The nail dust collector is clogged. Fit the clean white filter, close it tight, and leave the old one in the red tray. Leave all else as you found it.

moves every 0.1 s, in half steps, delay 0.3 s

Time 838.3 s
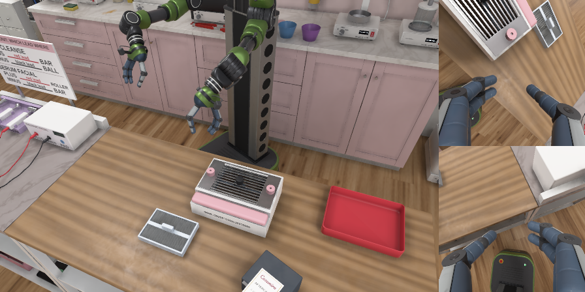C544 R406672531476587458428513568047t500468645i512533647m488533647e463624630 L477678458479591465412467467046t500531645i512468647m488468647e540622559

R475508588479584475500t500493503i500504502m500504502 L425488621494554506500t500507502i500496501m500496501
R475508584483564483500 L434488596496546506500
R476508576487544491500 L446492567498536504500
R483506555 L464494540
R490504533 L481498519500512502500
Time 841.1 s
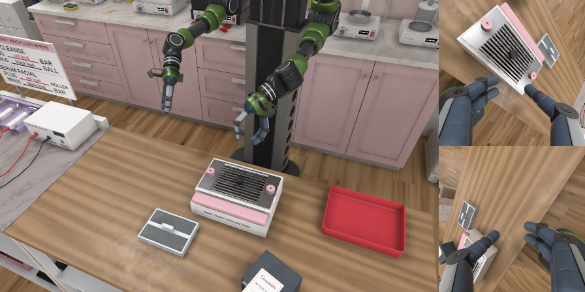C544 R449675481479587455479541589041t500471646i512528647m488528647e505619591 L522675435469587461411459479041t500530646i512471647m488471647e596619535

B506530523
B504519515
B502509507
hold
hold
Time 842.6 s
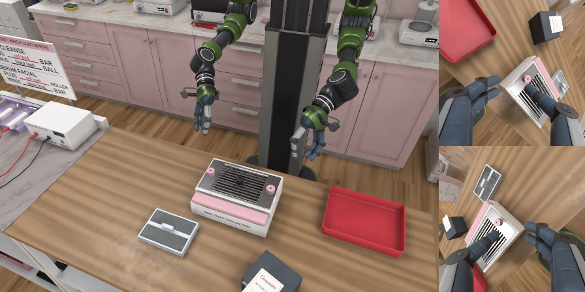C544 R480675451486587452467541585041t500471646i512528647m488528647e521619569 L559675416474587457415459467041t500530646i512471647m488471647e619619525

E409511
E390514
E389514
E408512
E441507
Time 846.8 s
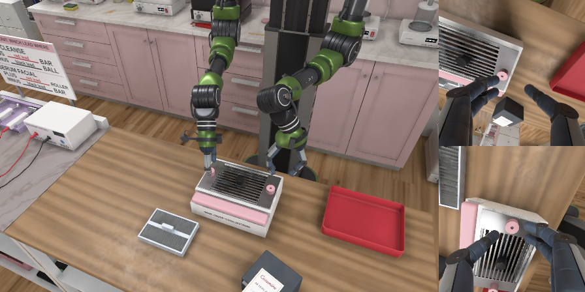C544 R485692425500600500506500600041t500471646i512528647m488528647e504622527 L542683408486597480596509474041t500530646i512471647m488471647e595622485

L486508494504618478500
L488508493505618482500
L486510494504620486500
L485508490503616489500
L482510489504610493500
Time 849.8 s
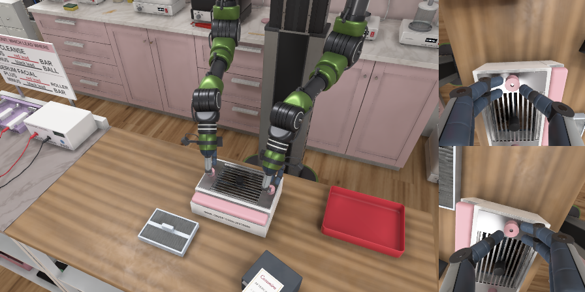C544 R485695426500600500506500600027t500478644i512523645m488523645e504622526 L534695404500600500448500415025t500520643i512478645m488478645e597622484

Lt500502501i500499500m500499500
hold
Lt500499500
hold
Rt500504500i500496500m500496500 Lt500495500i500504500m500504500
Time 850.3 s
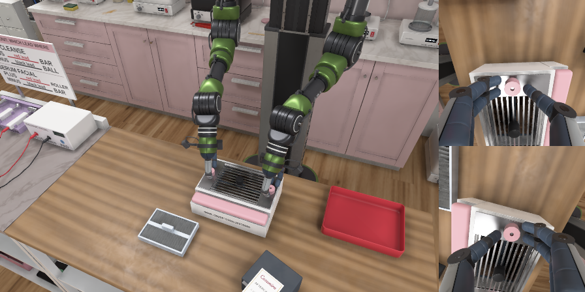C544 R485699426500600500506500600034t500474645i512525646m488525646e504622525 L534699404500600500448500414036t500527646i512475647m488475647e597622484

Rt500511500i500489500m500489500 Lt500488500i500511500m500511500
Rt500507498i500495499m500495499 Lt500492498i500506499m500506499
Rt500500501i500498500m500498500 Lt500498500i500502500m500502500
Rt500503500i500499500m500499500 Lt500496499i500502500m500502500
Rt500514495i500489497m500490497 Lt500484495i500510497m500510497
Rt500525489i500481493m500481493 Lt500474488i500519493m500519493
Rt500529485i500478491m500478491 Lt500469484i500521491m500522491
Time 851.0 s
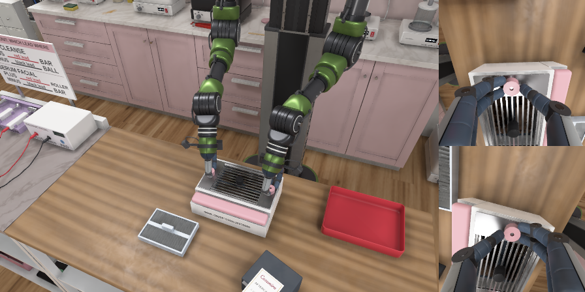C544 R485699425500600500506500600022t500479645i512519646m488519646e504622525 L534699404500600500448500414022t500521646i512481646m488481646e597622484

R501498504500494500500 L503498503500496500500m500521491
R501498504500468500500i500479491 L504498505500470500500t500471485
R501498504500436500500 L504498505500438500500
R501498504500404500500 L504498505500404500500i500520491m500521491
R501498504498382501500 L504498505500382500500
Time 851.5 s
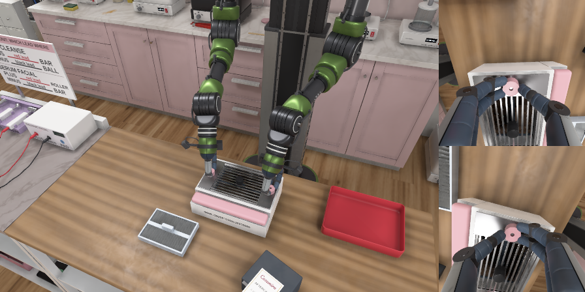C544 R485699425500600500506500600017t500482645i512516646m488516646e504622526 L534699404500600500449500414017t500518645i512484646m488483646e597622484

R501498504498368499500 L501498504498366499500
R501498502498360499500 L501498504498358499500
R501498502497356497500 L501498504498354499500
R501498502499354496500 L501498504498354499500
R501498502499354496500 L501498502499354496500
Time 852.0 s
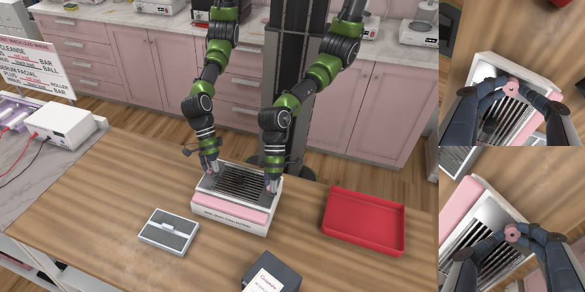C544 R485699425499600501449498586017t500482645i512516646m488515646e501621521 L534699404499600502505502400017t500518645i512484646m488484646e592621481

R501498502501354498500 L501498502501354496500
R500498500501354498500 L499498502501354498500
R500498500501354498500 L499498502501354498500
R500496500501354498500 L499498502501354498500
R500498500504354499500 L498498501501354498500
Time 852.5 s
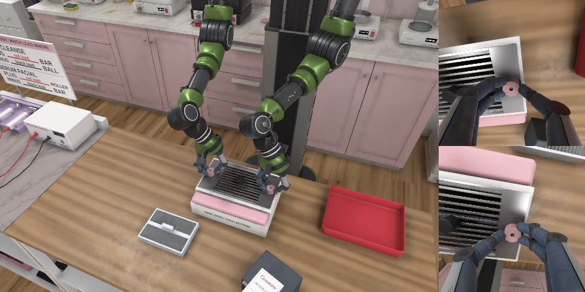C544 R486699426498600499400498507017t500482644i512516646m488515646e495615505 L534699404499600500585501448017t500518645i512484646m488484646e579615470

R500498500504354499500 L498498501501354498500
R500498500504354501500 L498496501502354499500
R500498500502354499500 L500496500502354499500
R500498500502352501500 L500498500502354501500
R502498499502352501500 L499498498502354501500
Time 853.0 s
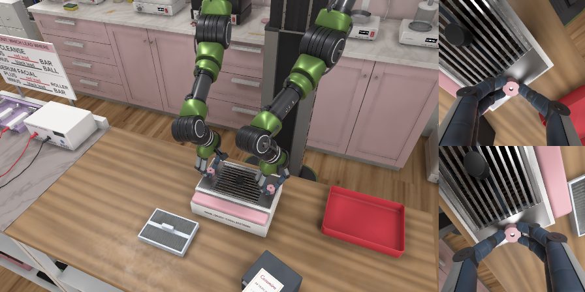C544 R486699426499600499431498427017t500482644i512516646m488515646e494605488 L534699404499600499595501532017t500518645i512484646m488484646e571606456

R502498499502354501500 L499498498502352501500
R502498499502354501500 L499498498502352501500
R502498499501354502500 L499498498502352501500
R502498499501354502500 L501498498502354501500
R502498501501352504500 L501498498501354502500
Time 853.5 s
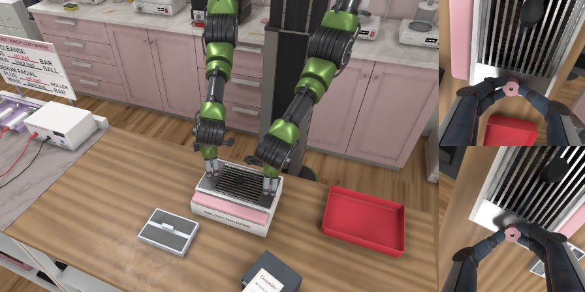C544 R485699426500600499522499403017t500482644i512516646m488515646e500606487 L534699404500600499527501596017t500518645i512484646m488484646e576606452

R502498501499352504500 L502498499501354502500
R502498501499352504500 L502498499499352502500
R502498501499354502500 L504498499499352502500
R502498501499354502500 L504498499499352504500
R503498503499356502500 L504498501499356504500
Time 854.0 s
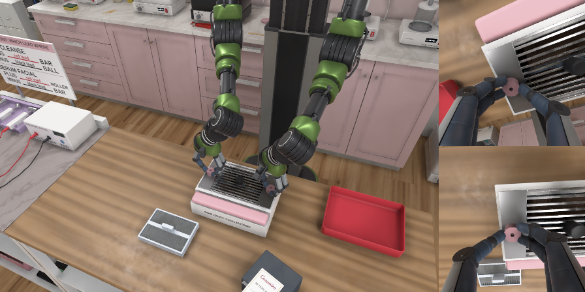C544 R485699426501600500596499473017t500482644i512516646m488515646e505615503 L534699404501600500428501569017t500518645i512484646m488484646e588615463

R503498503497358503500 L504498501499358502500
R503498503497368503500 L504498501497368503500
R503498503497380503500 L502498501497380503500
R502498501494414502500 L502498501497414503500
R502498501496448501500 L502498501497448503500
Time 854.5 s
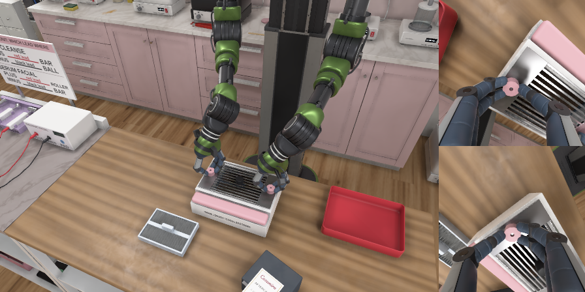C544 R485699425501600501576498565017t500482644i512516646m488515646e505621520 L534699404502600501402502479017t500518645i512484646m488484646e596621478

hold
hold
hold
hold
Rt500523490i500481492m500483493 Lt500475488i500517493m500518492
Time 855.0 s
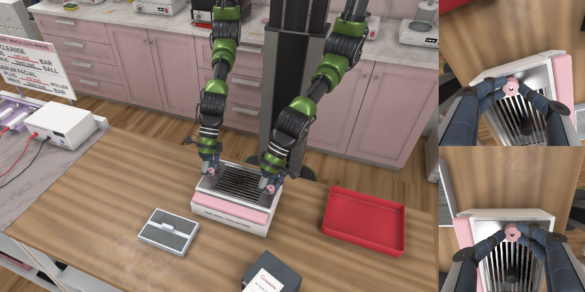C544 R485699425500600500532500595017t500482644i512516646m488515646e504622525 L534699404500600501427500431017t500518645i512484646m488484646e598622483

R503498503498506501500t500510496i500492497m500492497 L503498503500506500500t500489496i500507497m500508497
R503498503498532501500t500499500i500501500m500501500 L503498503500532500500t500501500i500499500m500499500
R503496503500562500500t500498500i500502500m500502500 L503496503500562500500t500502500i500498500m500498500
R502496501500596500500t500498500i500503500m500503500 L503496503500594500500t500502500i500497500m500497500
R501494502500618500500t500498500i500504500m500504500 L502494501500618500500t500502500i500496500m500496500
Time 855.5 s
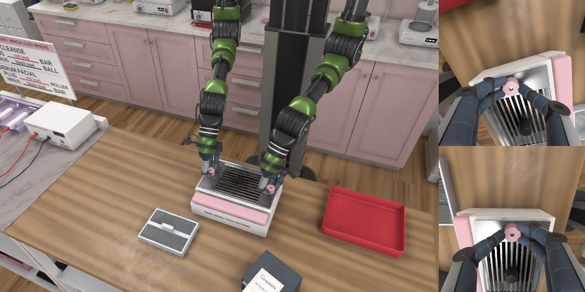C544 R485699425500600500531500595018t500481645i512516646m488516646e504622525 L534699404500600500428500431018t500519645i512484646m488483646e598622483

R498494501499632502500t500496500i500506501m500506501 L500494500501632502500t500504499i500494500m500494500
R498494501499640502500t500496500i500506501m500506501 L498496501501640502500t500504500i500495501
R499496498499644502500t500496500 L496496501499644504500i500496501
R499496498499644502500t500499500m500503500 L496494499501646504500t500501500m500498501
R499496498501644502500t500501500i500501500 L498496499501646504500
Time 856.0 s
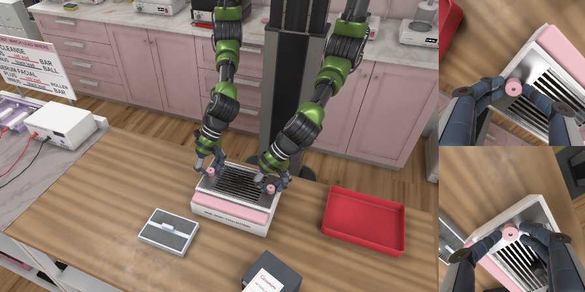C544 R486698426501600501584499554029t500475645i512522646m488521646e505621520 L535698404502600500400502491030t500525645i512478646m488478646e596621478

R498496501501644502500 L498496499502644501500t500499500i500499500
R498496501502646501500 L500496500502644499500
R499496502502646499500 L499494502502644499500
R499496502502646499500 L499494504502644499500
R499496504502644499500 L499496504501644498500
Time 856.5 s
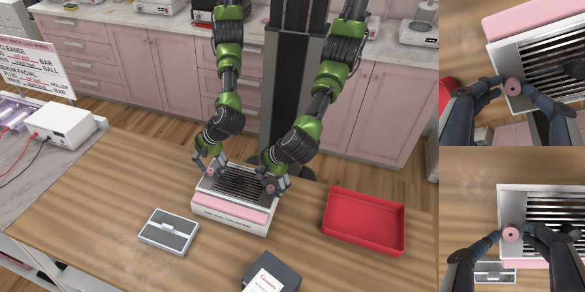C544 R486698425500600499592499461034t500474645i512525647m488525646e506615503 L534698404500600499437501578034t500526645i512475647m488475647e588615463

R499496504502644499500 L501496504501646498500
R499494504501644498500 L501496504501646498500
R501494504501644498500 L501496504501646498500
R499496504501646498500 L501496504499644498500
R501496504501646498500 L501496504499644498500
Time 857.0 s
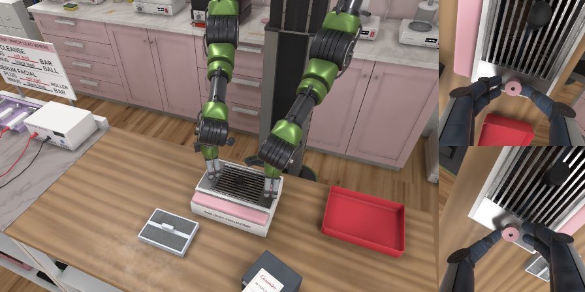C544 R485698425499600499519499402034t500474645i512525647m488525646e501606487 L534698404499600499529501596034t500526645i512475647m488475647e576606452

R501498504499646496500 L501496504498644499500
R501496504499644496500 L502496506497646497500
R502498506499644496500 L503496503497646497500
R501496504499644498500 L503496503497646497500
R503498503499646498500 L503498503498644499500
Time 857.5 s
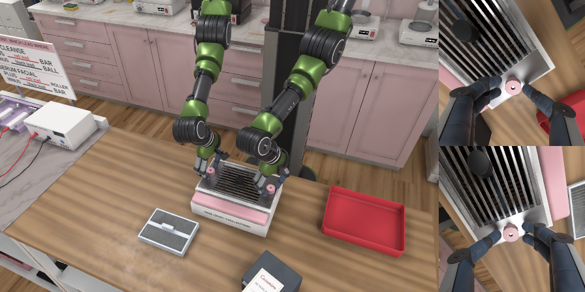C544 R485698425499600500436499423034t500474645i512525647m488525646e494606489 L534698404498600500592501539034t500526645i512475647m488475647e571606456

R503498503498646499500 L503498503498644499500
R503498503498646499500 L504498501498644499500
R503498503498644499500 L504498501498646499500
R502496501496644499500 L502498501498646501500
R502498501496642499500 L502498501498644501500
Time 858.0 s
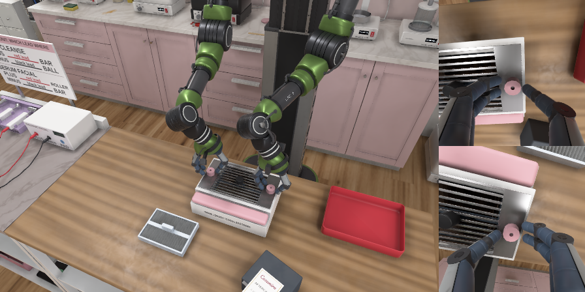C544 R485698425499600501402499519034t500474645i512525647m488525646e495615505 L534698404499600501578501437034t500526645i512475647m488475647e579615470

R502498501496640501500 L502498499497640503500
R502496499496632501500 L502496499497630503500
R501496498494618502500 L501496498495616506500
R503496495494586502500 L499496496495584506500
L501498496497550503500
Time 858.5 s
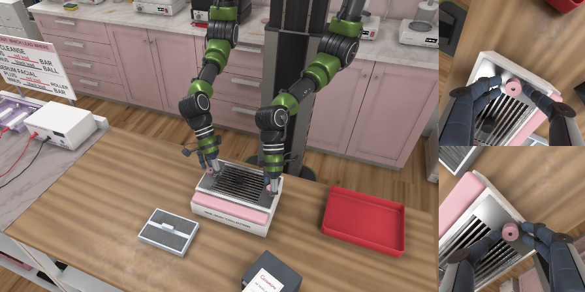C544 R485698426500600502460498592034t500474645i512525647m488525646e501621521 L534698405502600502492502400034t500526645i512475647m488475647e592621481

R501498498496522501500
L500498500
R501498502
hold
Rt500502500i500497500m500498500 Lt500497500i500503500m500503500
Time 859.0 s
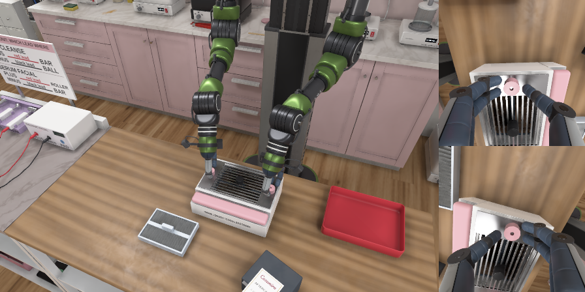C544 R485698425500600500505500600034t500474645i512525647m488525646e504622526 L534698404500600500449500414034t500526645i512475647m488475647e597622484

R501500504t500510500i500489500m500489500 L501500504t500489500i500511500m500511500
R501504504t500505499i500495499m500496499 L501504504t500494499i500505499m500505499
R501504504502500499500t500501500i500498500m500499500 Lt500499500i500502500m500502500
Rt500499500i500496500m500495500 Lt500498499i500502499m500502499
Rt500511497i500491498m500491498 Lt500486496i500510498m500511497
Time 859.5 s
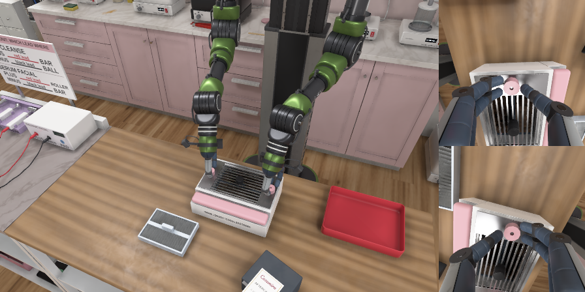C544 R485698425500600499506501600024t500479645i512520647m488520647e504622526 L534698404500600500448500414023t500521646i512480647m488480647e597622484

R501500502500498500500t500523491i500482493m500483494 L501500504501498502500t500476490i500518494m500519493
R501500502501476502500t500529486i500478490m500480491 L501500504501476502500t500470485i500522491m500523490
R501498504501444502500 L501500504500444500500
R501498504500410500500i500478490m500480491 L502498506500410500500
R499498504499386498500t500527487 L502498506500386500500t500472486
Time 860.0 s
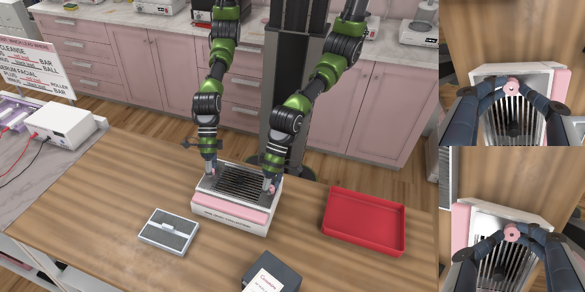C544 R485699426500600500506500600018t500480645i512516646m488515646e504622526 L534698404500600500448500414018t500519645i512484646m488483646e597622484

R499498504499370498500 L501498504498370501500
R501498504498360499500 L501498504498360499500
R501498504497356497500 L501498504498356499500
R501498502499354496500 L499498504499354498500
R501498502501354496500 L499498504499354498500
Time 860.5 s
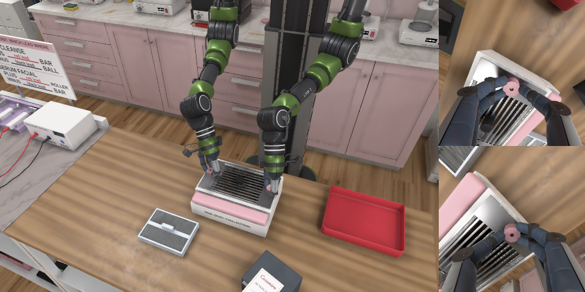C544 R485699426499600502444498583017t500481644i512515646m488515645e501621521 L534699404499600501510501401017t500519645i512485646m488484646e593621481

R501498502501354498500 L499498502501352498500
R501498502501354498500 L499498502501354498500
R501498502501354498500 L499498502501354498500
R501498502503354497500 L499498502501354498500
R501498502504354499500 L499498502501354498500
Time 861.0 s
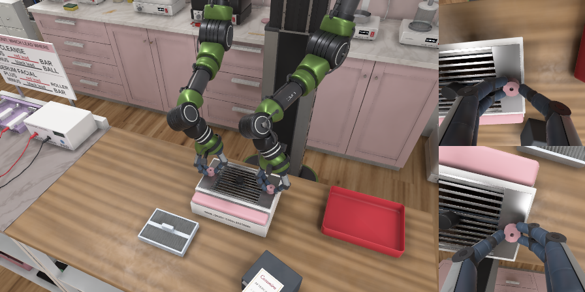C544 R485699426498600499400498500017t500481644i512515646m488515645e495615506 L534699404498600500588502453017t500519645i512485646m488484646e580616471

R501498502504354499500 L499498502503354497500
R501498502504354499500 L499498502504354499500
R501498502504354499500 L501498502504354499500
R501498502502354501500 L501498502502354501500
R502498501502354501500 L501498502502354501500
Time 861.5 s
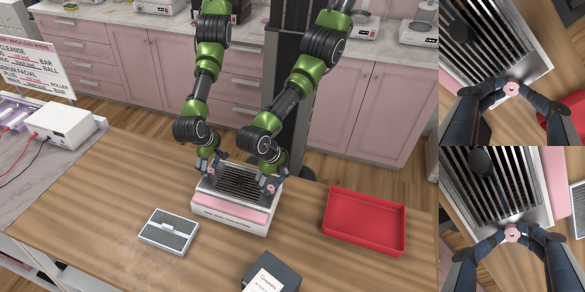C544 R485699426499600499436498423017t500481644i512515646m488515645e494606489 L534699404499600499593501538017t500519645i512485646m488484646e571606457

R503498503502354501500 L500498500502354501500
R503498503502354501500 L500498500502354501500
R503498503502354501500 L500498500502354501500
R503498503501352502500 L500498500502352501500
R503498503501352504500 L501498502501352502500
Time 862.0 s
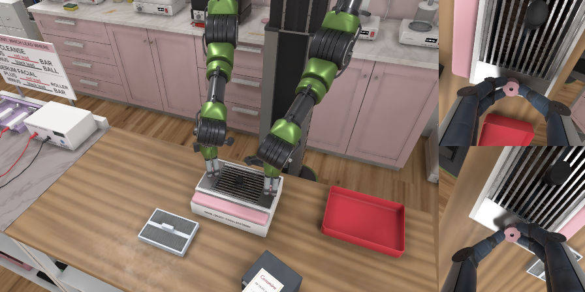C544 R485699426500600499528499404017t500481644i512515646m488515645e500605487 L534698404500600499521501598017t500518645i512485646m488484646e576606452

R503498503501352504500 L502500501501352502500
R503498503499354504500 L502500501501354504500
R501498504499354502500 L502500501501354504500
R501498504499354502500 L502500501501354504500
R501498504499354502500 L503500503499354502500
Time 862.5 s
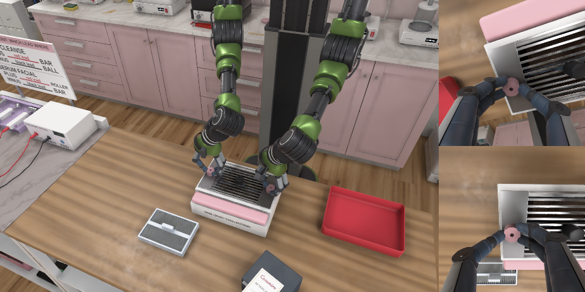C544 R485699426501600500595499470017t500481644i512515646m488515645e505615502 L534698404501600499430501572017t500518645i512485646m488484646e588615463

R502500506499356502500 L503500503499356502500
R502500506498366501500 L503500503499366502500
R502498506496378501500 L503500503497378503500
R501498504496406501500 L501498504497406503500
R501498504496442501500 L501500504497442503500
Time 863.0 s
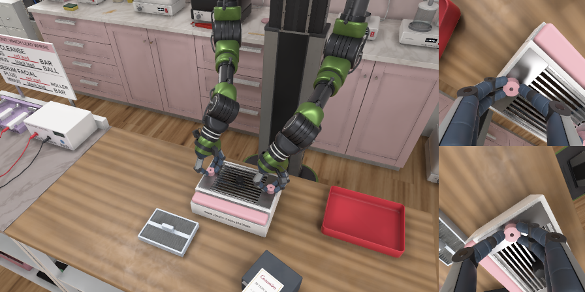C544 R485699425501600502572498569017t500481644i512515646m488515645e505621519 L534698404501600501404502473017t500518645i512485646m488484646e596621478

R501498504496472501500
hold
hold
hold
Rt500526488i500479491m500482493 Lt500474487i500519492m500520492
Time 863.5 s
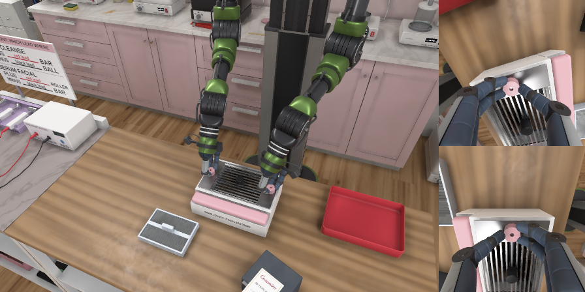C544 R485698425499600500530500595017t500481644i512515646m488515645e504622525 L534698404500600500428500431017t500518645i512485646m488484646e598622483

Rt500513495i500490496m500491497 Lt500487495i500510497m500510497
R501498504500506500500t500499500i500500501m500500501 L503500503500504500500t500501500i500500501m500500501
R501498504500532500500t500498500i500502500m500501500 L503498503500530500500t500502500i500499500m500499500
R501496504500562500500t500498500i500503500m500503500 L503498503500562500500t500502500i500497500m500497500
R501496502500596500500t500498500i500504500m500504500 L501496502500596500500t500502499i500496499m500496499
R501496502500618500500t500496500i500507500m500507500 L499494502500618500500t500504500i500493500m500493500
